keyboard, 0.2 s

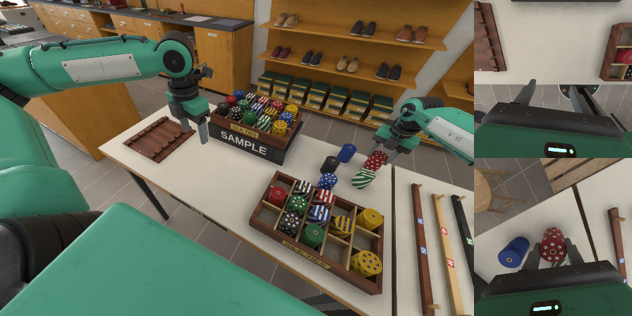R 538 490 447, 0 100 0, 70 0 -72, 48. L -124 329 396, 0 100 0, 76 0 -65, 70. Base. Camera 563, 0 74 67, 100 0 0

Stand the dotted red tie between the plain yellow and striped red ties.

R> a5 r40 s5 e12 x8
